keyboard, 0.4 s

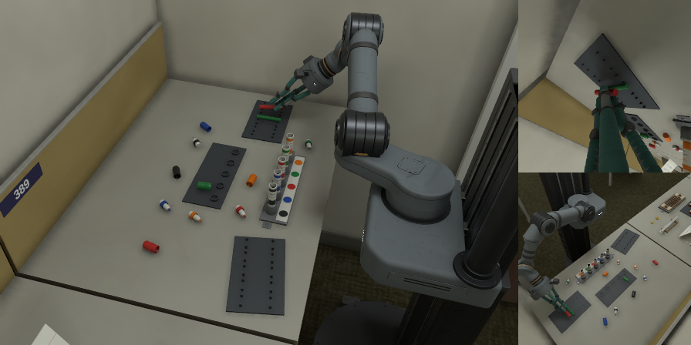R 87 897 1357, -69 72 12, 70 70 -15, 17. Base. Camera 1705, 2 66 75, 100 -3 0

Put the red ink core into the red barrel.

> a4 r42 s94 k7 q6 l21 x4
